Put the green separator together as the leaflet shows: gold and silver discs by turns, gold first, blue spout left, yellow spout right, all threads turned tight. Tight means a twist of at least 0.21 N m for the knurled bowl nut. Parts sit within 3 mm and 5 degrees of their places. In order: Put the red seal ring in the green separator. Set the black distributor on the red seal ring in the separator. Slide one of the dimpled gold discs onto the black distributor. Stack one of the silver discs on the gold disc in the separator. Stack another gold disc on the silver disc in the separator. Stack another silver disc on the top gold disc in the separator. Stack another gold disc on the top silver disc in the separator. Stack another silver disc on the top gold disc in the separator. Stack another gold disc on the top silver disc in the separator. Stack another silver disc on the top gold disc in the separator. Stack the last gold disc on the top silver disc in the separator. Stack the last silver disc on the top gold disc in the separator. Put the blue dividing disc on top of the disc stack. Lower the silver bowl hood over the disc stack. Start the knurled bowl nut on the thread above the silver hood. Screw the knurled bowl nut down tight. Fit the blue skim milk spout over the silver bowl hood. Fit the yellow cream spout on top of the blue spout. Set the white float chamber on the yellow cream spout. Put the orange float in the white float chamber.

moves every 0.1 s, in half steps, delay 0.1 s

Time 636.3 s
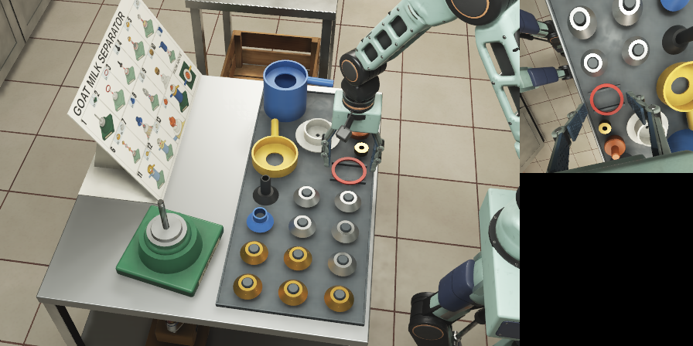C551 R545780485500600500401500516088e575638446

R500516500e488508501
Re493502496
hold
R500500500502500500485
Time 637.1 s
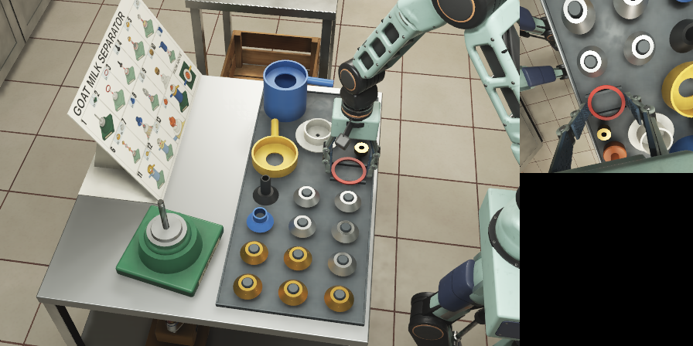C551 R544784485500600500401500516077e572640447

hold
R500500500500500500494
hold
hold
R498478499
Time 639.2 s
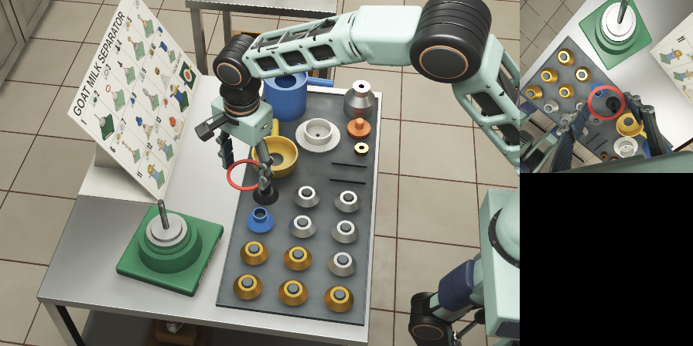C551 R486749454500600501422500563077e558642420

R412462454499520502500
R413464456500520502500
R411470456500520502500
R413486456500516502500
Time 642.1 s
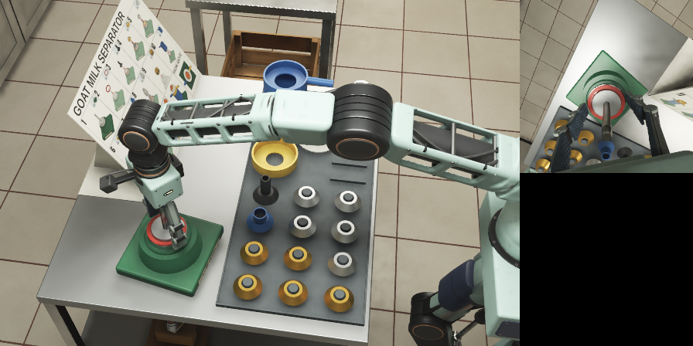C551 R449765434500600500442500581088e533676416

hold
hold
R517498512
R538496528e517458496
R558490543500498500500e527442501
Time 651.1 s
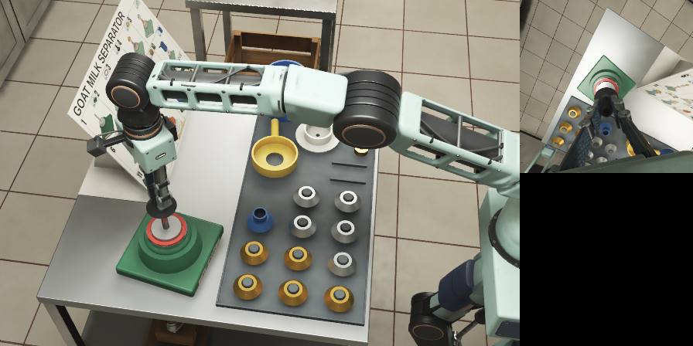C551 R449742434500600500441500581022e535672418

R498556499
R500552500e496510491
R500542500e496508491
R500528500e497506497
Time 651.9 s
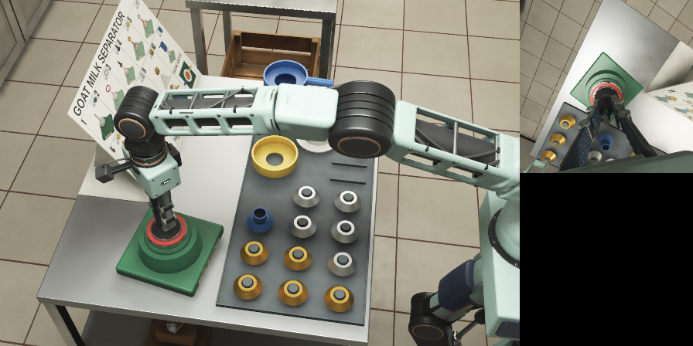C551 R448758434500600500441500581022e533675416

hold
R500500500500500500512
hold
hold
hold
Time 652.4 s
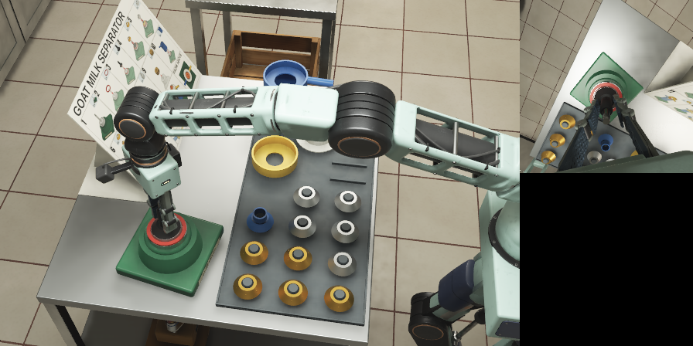C551 R448758434500600500441500581034e533675416

hold
hold
R503482503
R510466508
R534464520
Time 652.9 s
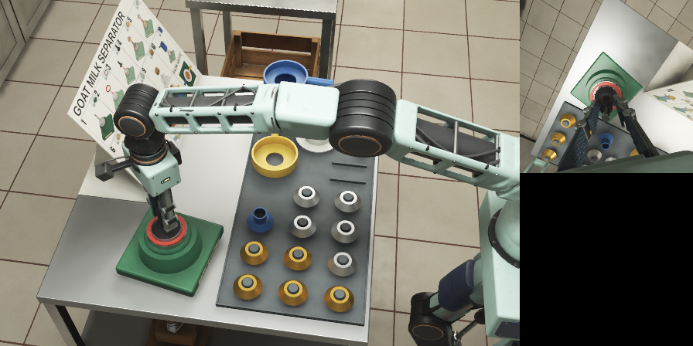C551 R449756435500600500441500581034e534674416

R557480531500500500534
R571504521
R577530502
R577548485
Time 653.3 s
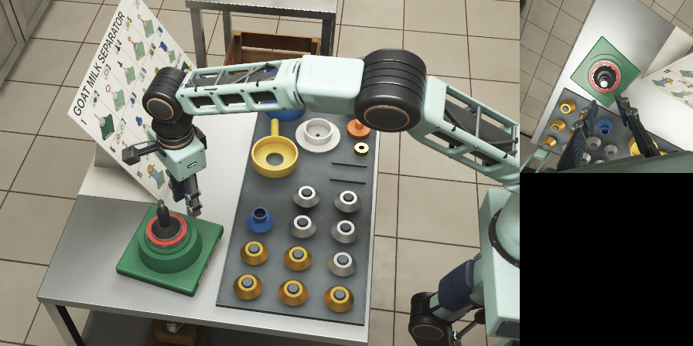C551 R462754439499600500441500581046e541660416

R575554479
R577556479500498498500
R575554477e522474482
R569550479
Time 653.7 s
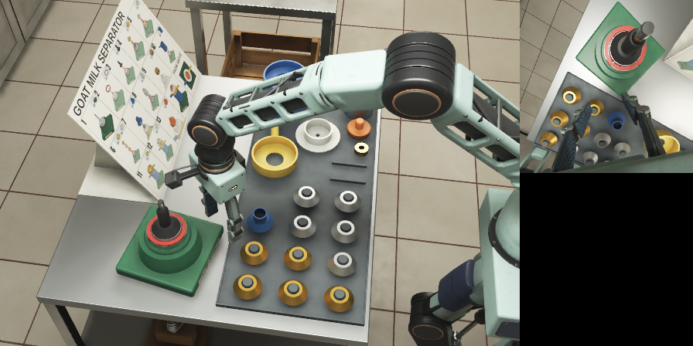C551 R479766435499600500441500580068e549651412

R560544483
R545532489
R527520493
R513510495
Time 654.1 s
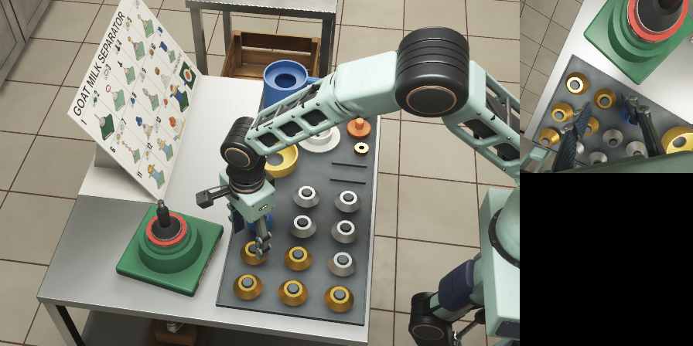C551 R490775432500600500441500580068e552647410

hold
hold
hold
hold
R500512502
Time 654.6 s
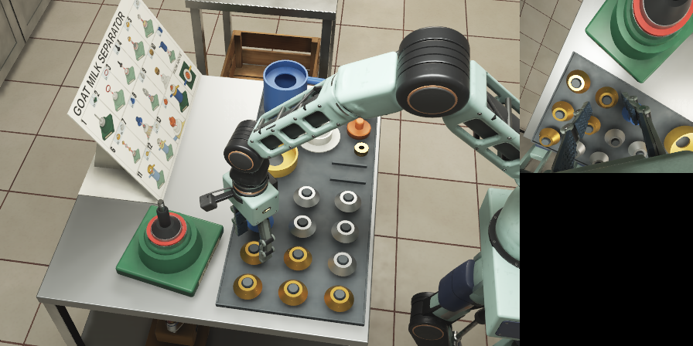C551 R491776431500600500441500580068e553647410

R500526502
R500534502
R500532502
R500526500
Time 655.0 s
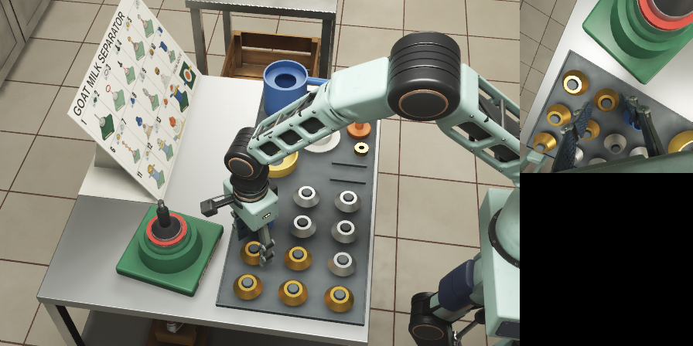C551 R491781432500600500441500581068e550649411

R500518500
hold
hold
R500500500500500500484
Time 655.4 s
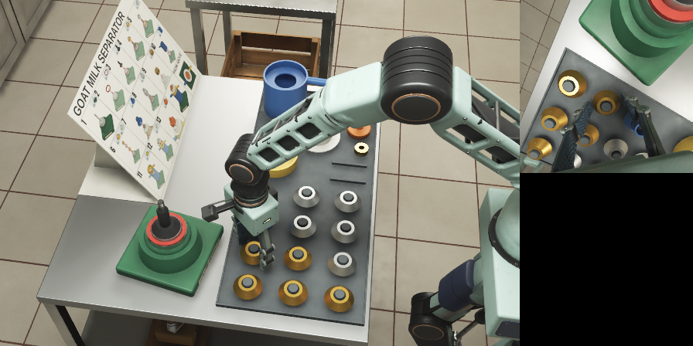C551 R491784432500600500441500581068e548651411

hold
hold
hold
hold
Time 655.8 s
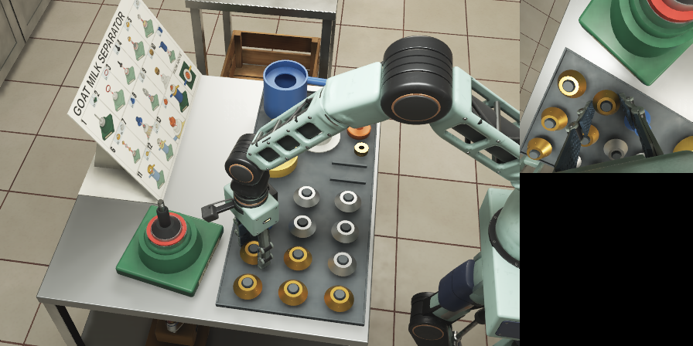C551 R491784432500600500441500581055e548651411

hold
R500476498500500500495
R494450500
R478428501
R458416504
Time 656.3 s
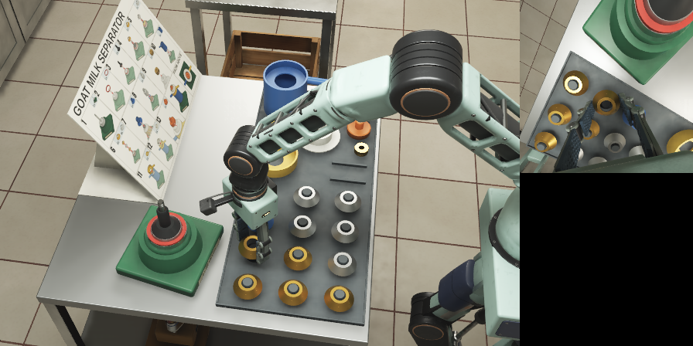C551 R490777431500600500441500581055e551649411

R442412506
R435414504e495506495
R433418504
R431418505
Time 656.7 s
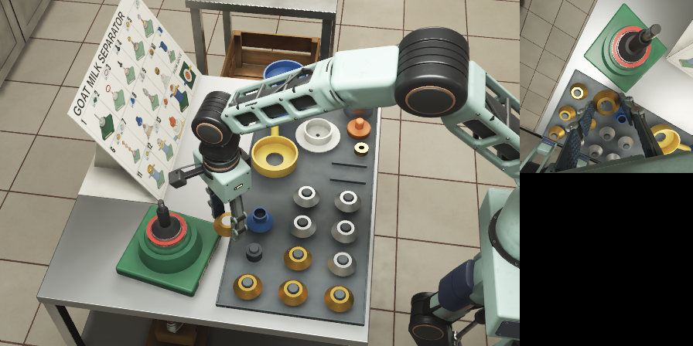C551 R477758432500600500441500580055e552647410

R429420505500502500500
R425428506
R417452506
R415478505
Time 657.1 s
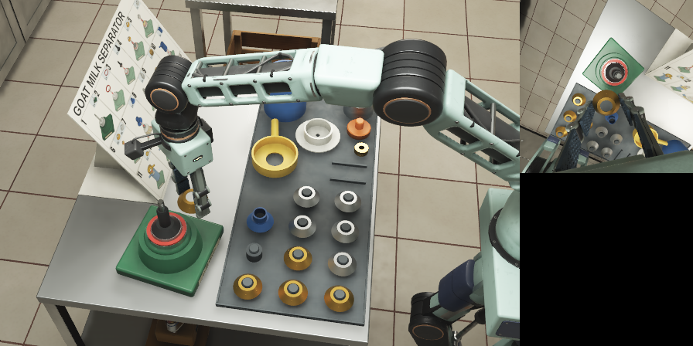C551 R462741433501600500441500581055e546653412

R431496505
R456504505
R478504501
hold
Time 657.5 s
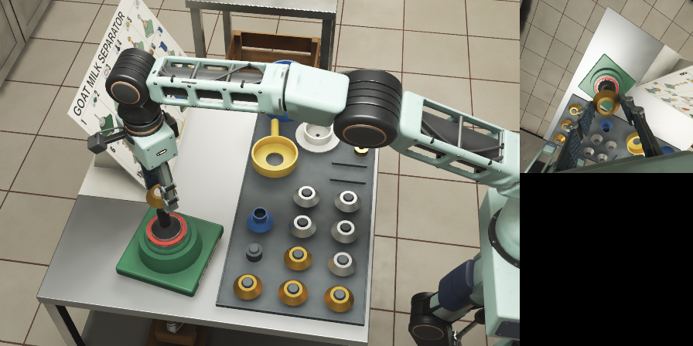C551 R449739434501600500441500581055e535671417

hold
hold
hold
R500518500
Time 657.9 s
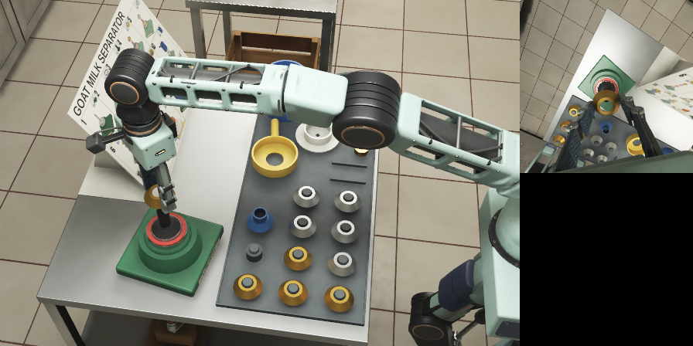C551 R449739434500600500441500581055e535672418

R500538498
R500552498500502502500
R500558500
R500554500
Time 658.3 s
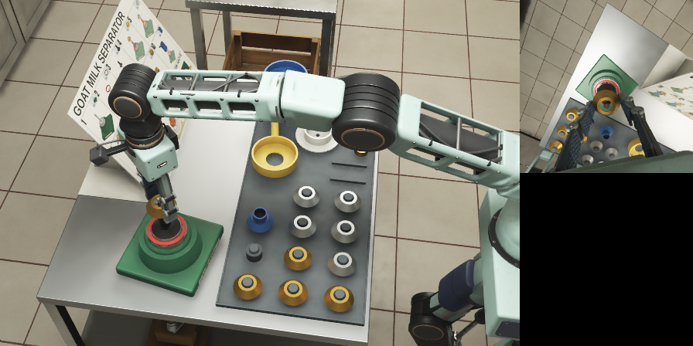C551 R449748434500600500442500581055e535672417

R498548500
R500544500
R500544500
R500536500
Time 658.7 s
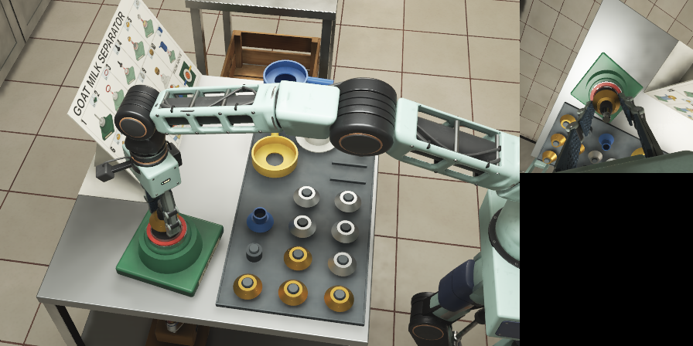C551 R449759434500600500442500581055e534674416

R500522500
R500508500
R500502500
hold
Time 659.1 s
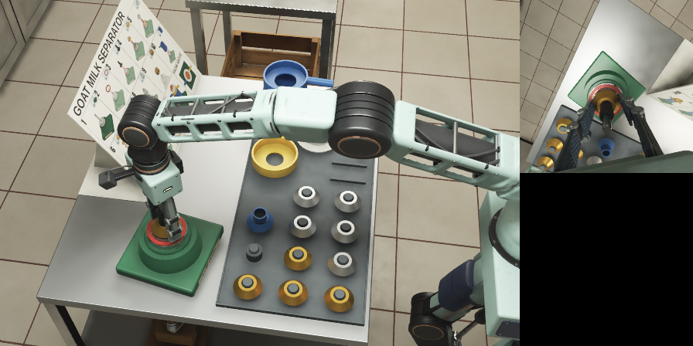C551 R449763434499600500442500581055e533675416

hold
R500502500500500500511
hold
hold
hold
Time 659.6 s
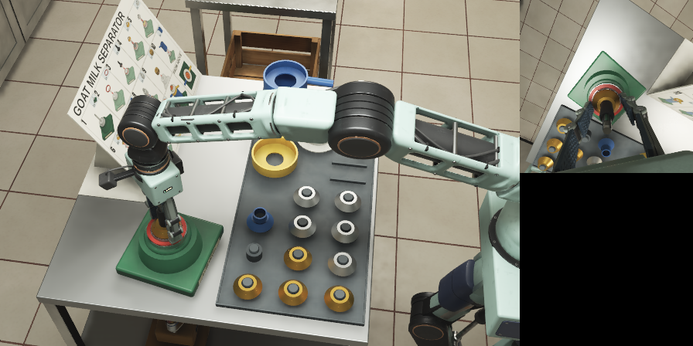C551 R449763434500600500442500581066e533675416

hold
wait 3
R504484501
R516472504500500500503
R543484508e526446487
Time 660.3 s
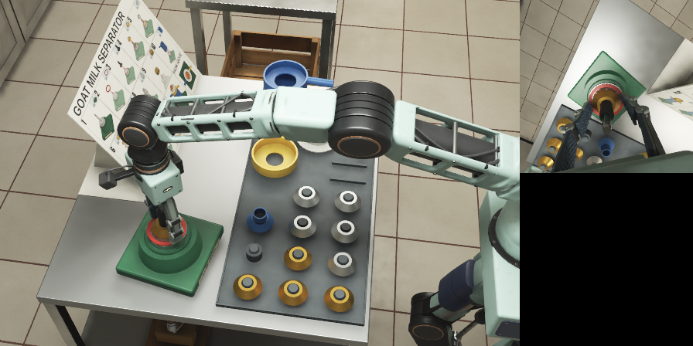C551 R449762434500600500442500581066e534674416

R571506513e539428482
R591518517
R599522519
R601524518500500498500
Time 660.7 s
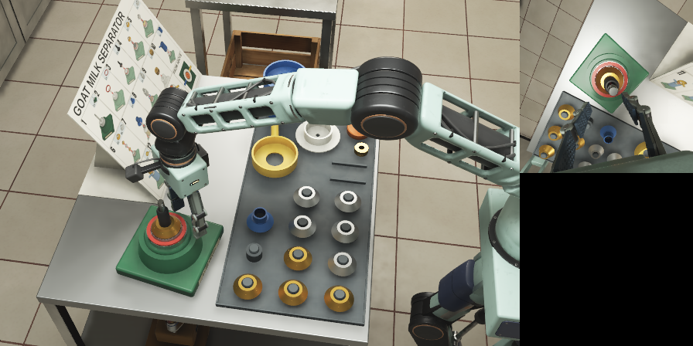C551 R463762437499600500442499582069e542660413

R601526518
R601526518
R602526520
R604524519500502498500
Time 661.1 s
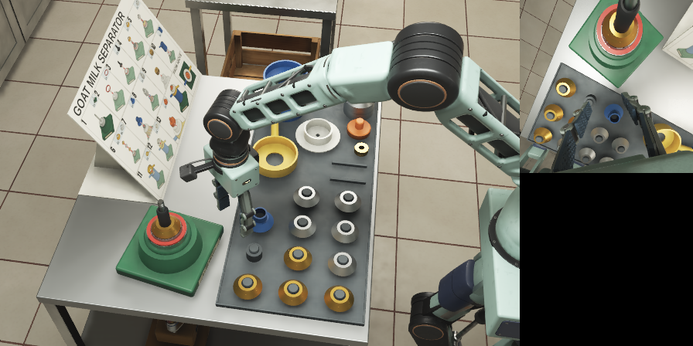C551 R485767441499600500442499582069e552647414

R601524518e536470505
R595524518
R582520517
R563514511
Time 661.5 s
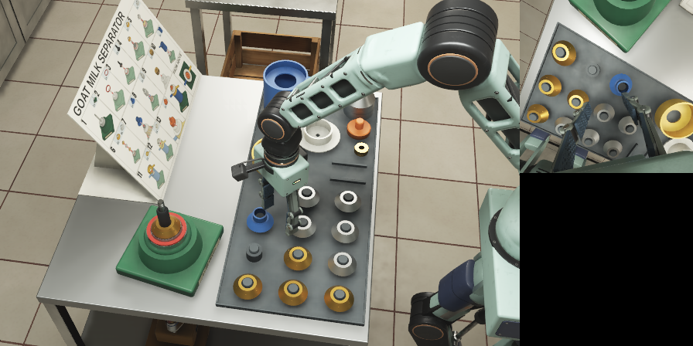C551 R507773445499600500443499582069e561640417

R539510507
R517506504
hold
hold
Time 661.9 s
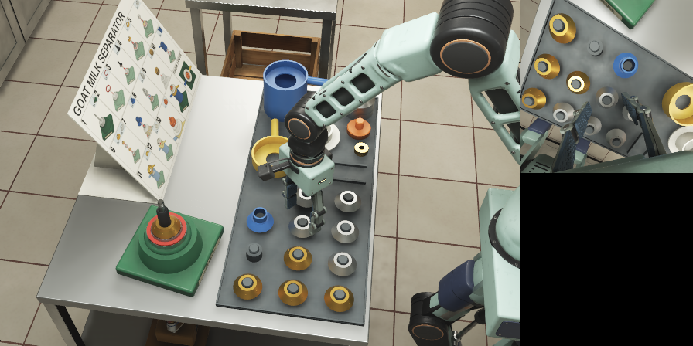C551 R516775447499600500443500582069e565637419

hold
hold
R500512502
R500526502500502498500
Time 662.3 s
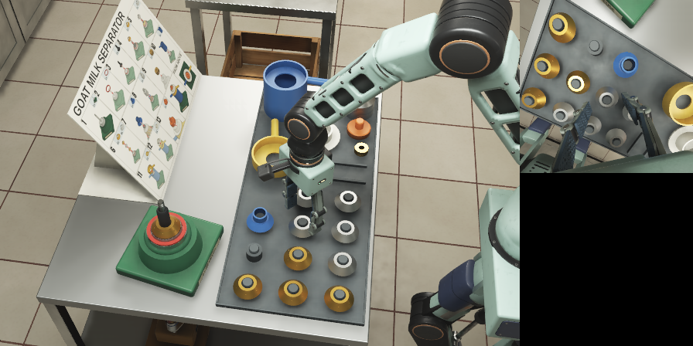C551 R517775447499600500443500582069e564637418

R500532502
R500532500
R500526500
R500518500
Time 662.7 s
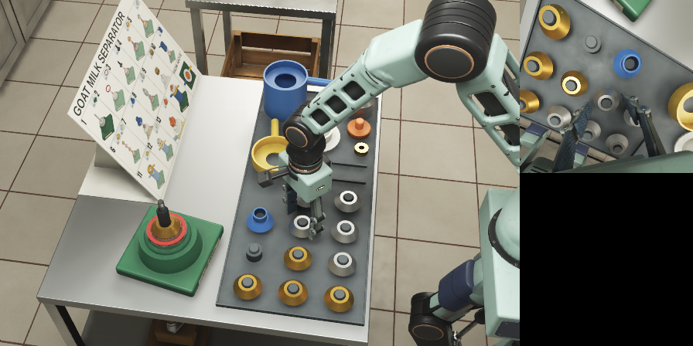C551 R517782448501600500444501583069e560641420

hold
R500502500
R500500500500500500483
hold
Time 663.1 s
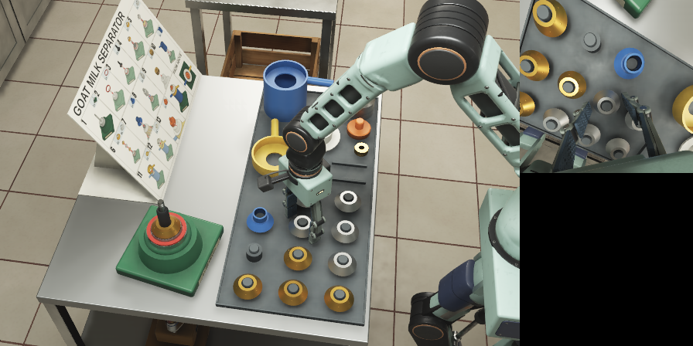C551 R517784448500600500444501583069e559642421

hold
hold
hold
hold
R498478500502500500495
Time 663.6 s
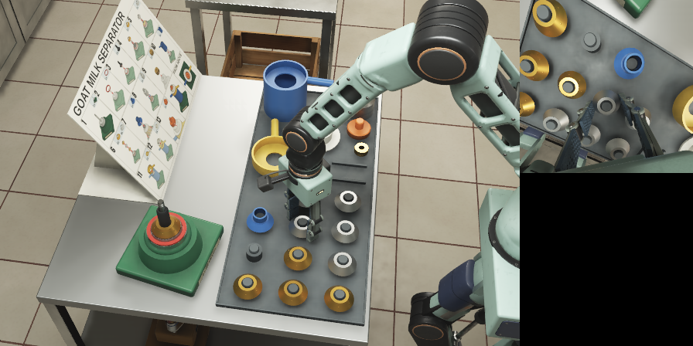C551 R517784448500600500444501583055e558642421

R494456500
R472438495
R446432489500498500500
R426434485
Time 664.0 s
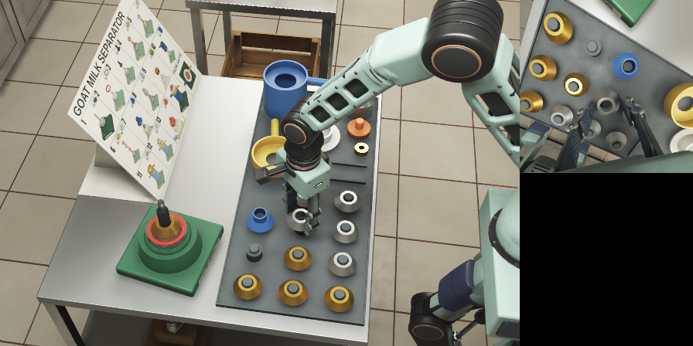C551 R514776447500600500444500583055e563639418

R418440483
R414442484
R414444484
R414444484e472522488
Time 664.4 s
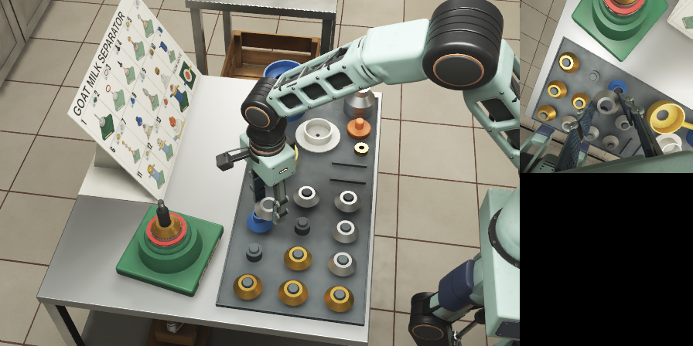C551 R497762444501600501443500582055e561640415

R415444482e468526489
R413444482e466530494
R414444484500498502500e463536499
R414448484e456544505
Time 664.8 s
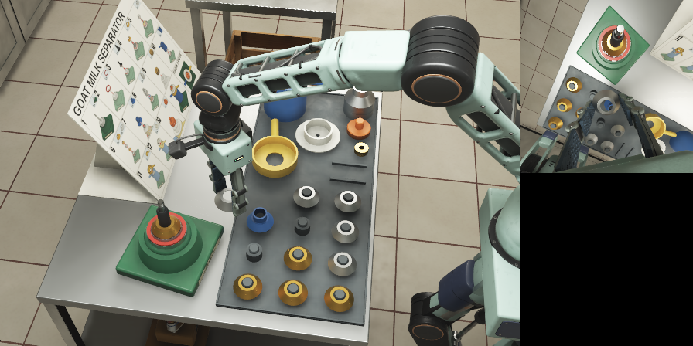C551 R478749440501600501443500582055e554646413

R411456483e449558509
R409474483e441574513
R416492486e438586517
R435502489
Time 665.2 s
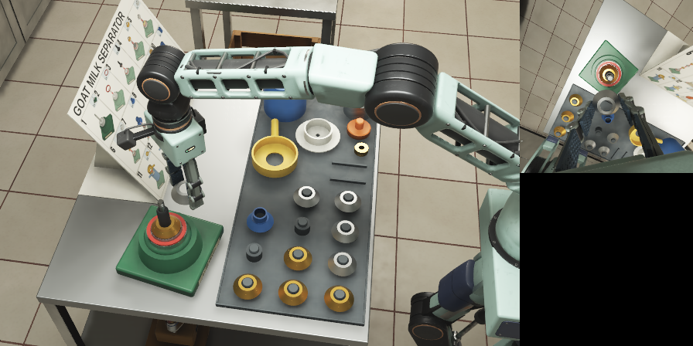C551 R459739436501600501442500581055e543659414

R459506494
R481504497
hold
hold
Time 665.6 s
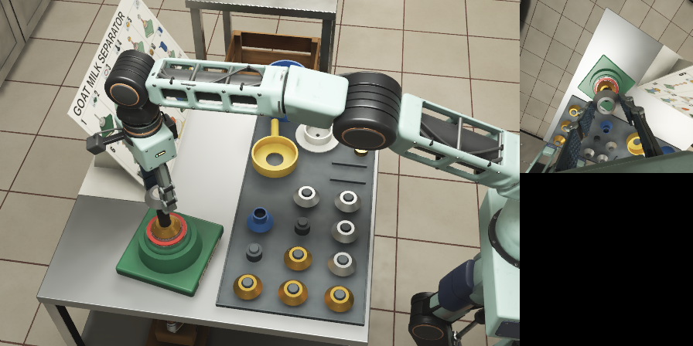C551 R449739434500600501442500581055e535672417

hold
hold
R500518500
R500536502498498500500
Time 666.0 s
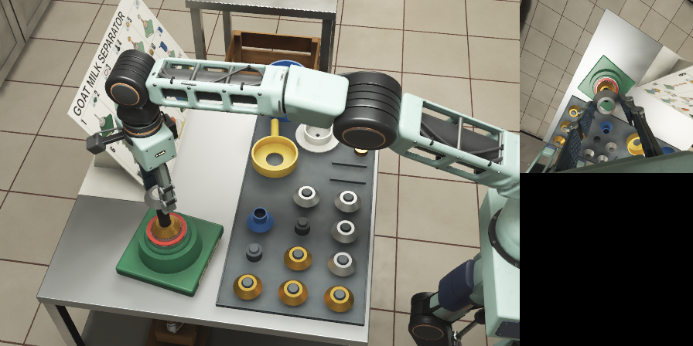C551 R449739434500600501442500581055e535671417

R499550502
R498556500500500500500
R500554498
R500546498
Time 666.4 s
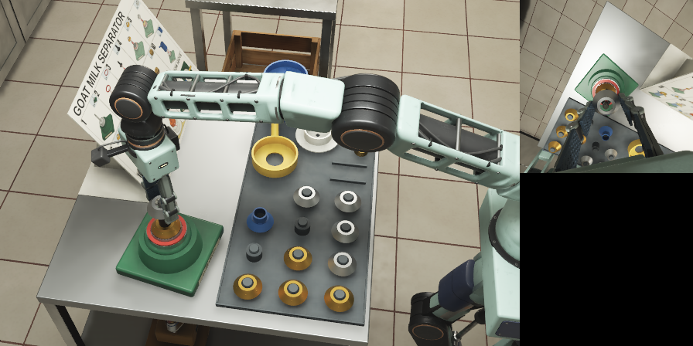C551 R449750434500600500441500581055e534673417

R500542500
R500544500
R500532500
R500520500
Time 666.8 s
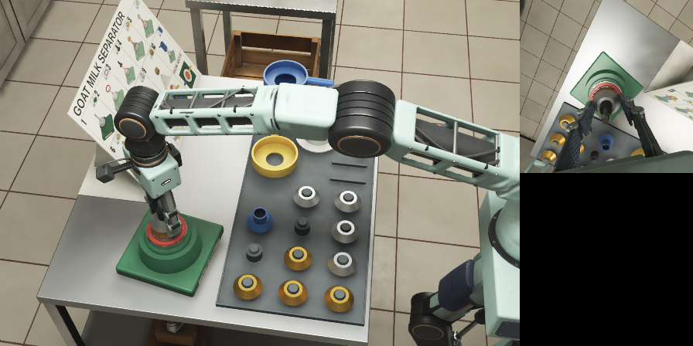C551 R449760434500600500442500581055e533675416

R500508500
hold
hold
hold
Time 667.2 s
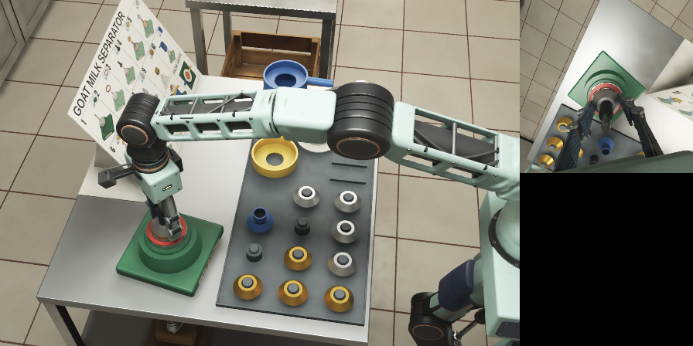C551 R449762434500600500441500581055e533676416

R500500500500500500511
hold
hold
R500500500
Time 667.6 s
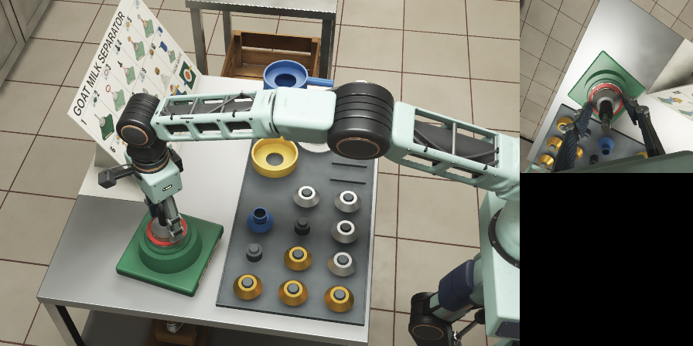C551 R449762434500600500441500581066e533676416

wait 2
R505482503
R513464509
R534464520
R558480525500500500503
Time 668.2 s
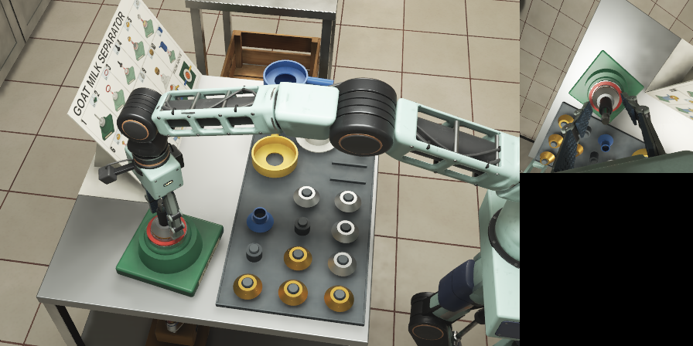C551 R450759435500600500442500581066e534673416

R568502502
R568524469e537442466
R567538446e533454457
R567544440
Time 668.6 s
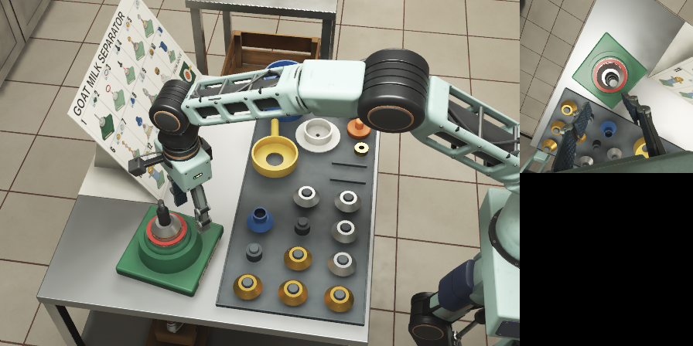C551 R464759435499600500442500581069e543658413

R569546437
R567546436
R561542439
R555538447
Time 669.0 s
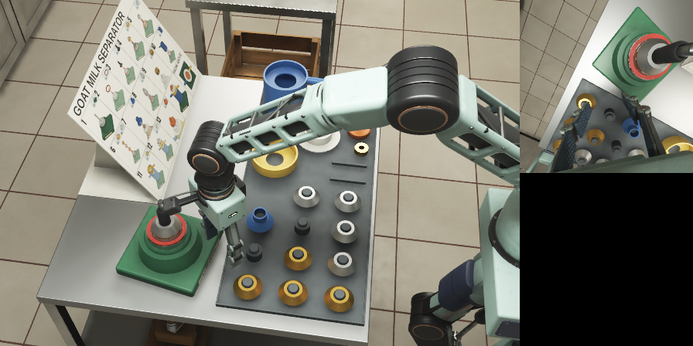C551 R478769422499600500442500581069e550650405

R540528463500498498500
R527516477
R514508488
R503502495
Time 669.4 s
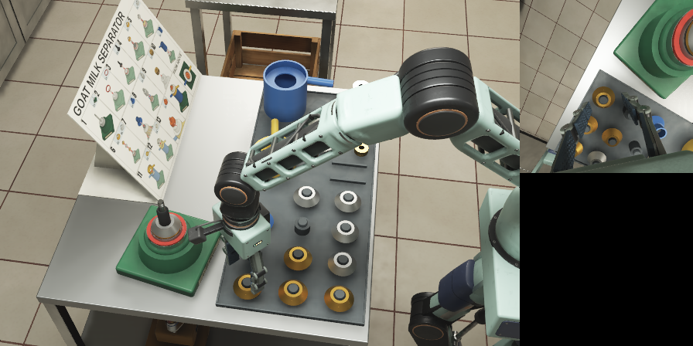C551 R488775413500600500441500581069e553648401

hold
hold
hold
R500512498
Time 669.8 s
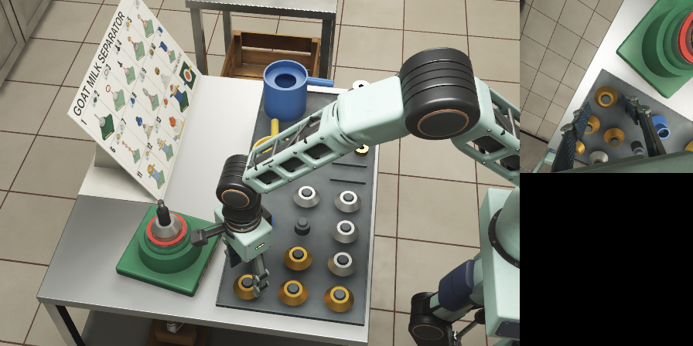C551 R488775412500600500441500581069e553648401

R500526498
R500534498
R500534498
R500526500
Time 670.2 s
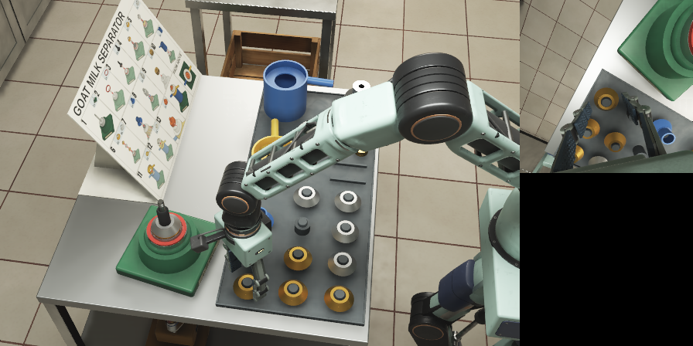C551 R488780412500600500441500581069e551650401

R502516500
R500508500
hold
R500500500
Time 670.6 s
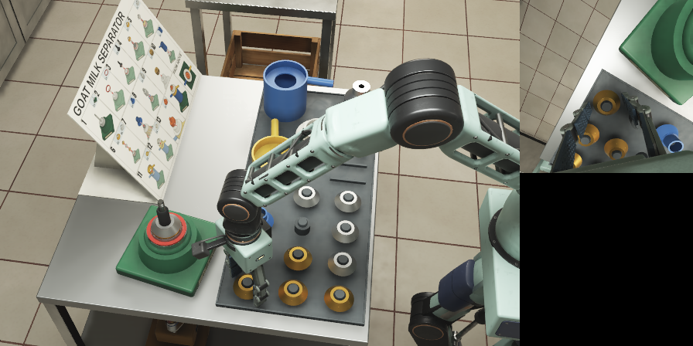C551 R488784412500600500441500581069e549652401

R500498500500502500483
hold
R500500500
hold
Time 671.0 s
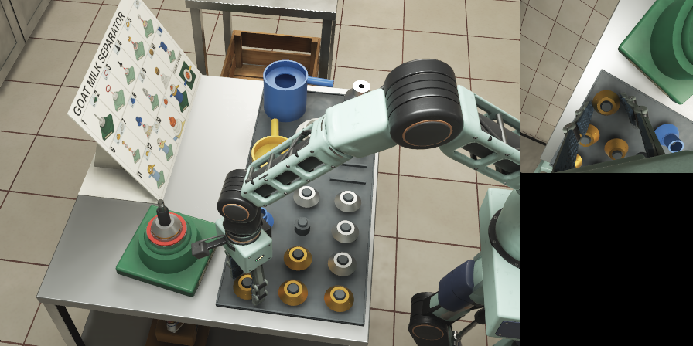C551 R488784412500600500442500581057e549652401

hold
hold
R500480500500498500495
R498456500
R489430507e526472496
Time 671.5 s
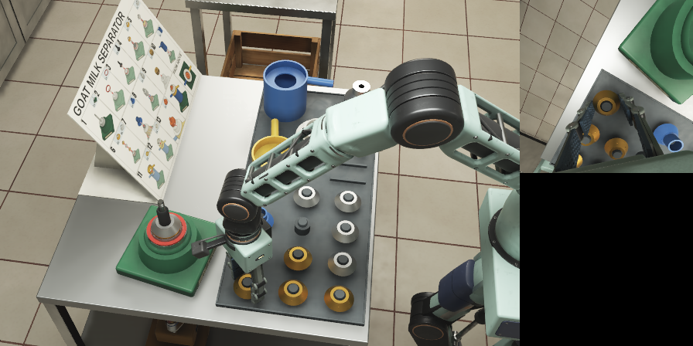C551 R488783412500600500441500581055e550651401

R478414512e527474500
R469406516500502500500e522478507
R465406523
R461412524
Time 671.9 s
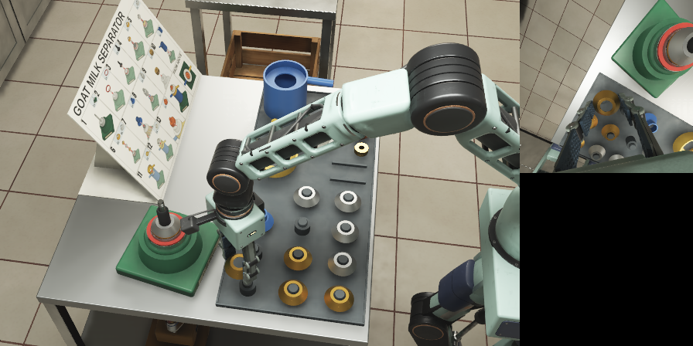C551 R484765414500600500441500581055e555645401

R455414526
R448426530
R435436537
R424456544
